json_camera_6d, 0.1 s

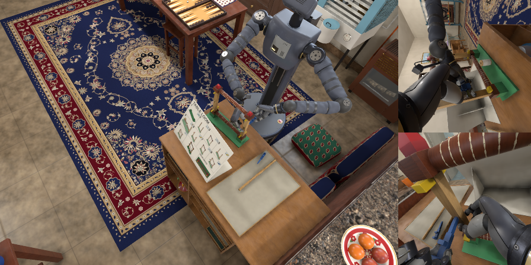R 278 -23 1587, 51 83 21, -75 55 -36, 7, tips 16 32 124, 16 62 126, 7 45 63, -10 43 56, -22 41 51. L 344 -83 1584, -62 73 29, 66 69 -31, 2, tips 16 -35 124, 16 -59 125, 7 -45 63, -10 -42 56, -22 -42 51. Base. Camera 1499, 4 -50 -87
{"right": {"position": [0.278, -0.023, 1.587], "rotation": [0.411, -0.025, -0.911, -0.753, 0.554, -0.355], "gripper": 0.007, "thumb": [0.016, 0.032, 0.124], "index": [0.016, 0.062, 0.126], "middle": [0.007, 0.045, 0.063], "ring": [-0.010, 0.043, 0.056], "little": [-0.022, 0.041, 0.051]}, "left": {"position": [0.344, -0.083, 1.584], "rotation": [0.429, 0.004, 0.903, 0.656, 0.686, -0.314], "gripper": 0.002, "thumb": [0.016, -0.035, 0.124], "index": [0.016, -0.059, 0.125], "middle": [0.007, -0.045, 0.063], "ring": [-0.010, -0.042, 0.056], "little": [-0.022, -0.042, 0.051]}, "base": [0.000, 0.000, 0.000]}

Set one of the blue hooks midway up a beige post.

{"right": {"position": [0.279, -0.022, 1.590], "rotation": [0.411, -0.021, -0.911, -0.752, 0.558, -0.352], "gripper": 0.000, "thumb": [0.020, 0.069, 0.104], "index": [0.025, 0.017, 0.099], "middle": [0.007, 0.045, 0.063], "ring": [-0.010, 0.042, 0.056], "little": [-0.021, 0.041, 0.052]}, "left": {"position": [0.345, -0.083, 1.584], "rotation": [0.428, 0.005, 0.904, 0.657, 0.685, -0.315], "gripper": 0.000, "thumb": [0.015, -0.038, 0.123], "index": [0.016, -0.056, 0.124], "middle": [0.007, -0.045, 0.063], "ring": [-0.011, -0.042, 0.056], "little": [-0.022, -0.042, 0.051]}, "base": [0.000, 0.000, 0.000]}
